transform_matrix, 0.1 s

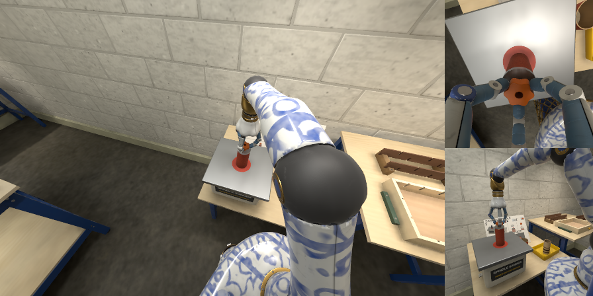R 374 380 330, 0 1 -100, -36 -93 0, 34, tips 0 -25 146, 22 13 146, -22 13 146. Base. Camera -1 199 809, 49 40 -78, 63 -78 0
matrix: 0.931 -0.365 -0.003 0.374 -0.365 -0.931 0.006 0.380 -0.006 -0.005 -1.000 0.330; gripper: 0.034; thumb: 0.000 -0.025 0.146; index: 0.022 0.013 0.146; middle: -0.022 0.013 0.146
base: 0.000 0.000 0.000

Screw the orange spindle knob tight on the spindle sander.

matrix: 0.931 -0.365 -0.003 0.374 -0.365 -0.931 0.007 0.380 -0.006 -0.005 -1.000 0.331; gripper: 0.022; thumb: 0.000 -0.026 0.146; index: 0.022 0.013 0.147; middle: -0.022 0.013 0.147
